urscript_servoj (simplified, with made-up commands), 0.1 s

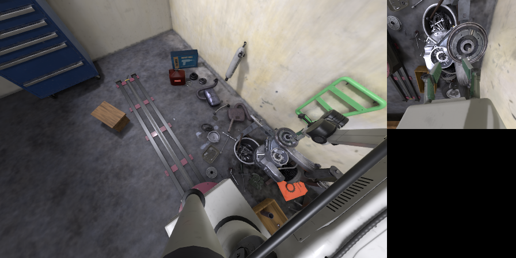R joints -10 67 150 0 90 -89, 737 124 564, 0 0 -100, 99 15 0, 55. Torso joints 218. Base. Camera 12 249 1370, 22 33 -92, 84 -54 0
servoj([-0.1725, 1.1644, 2.6126, 0.0020, 1.5739, -1.5514])
rq_move(145)
set_torso([0.218])
set_base([0.000, 0.000, 0.0000])

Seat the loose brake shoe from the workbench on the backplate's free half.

servoj([-0.1724, 1.1444, 2.6039, 0.0023, 1.5746, -1.5515])
set_base([0.000, 0.000, 0.0001])
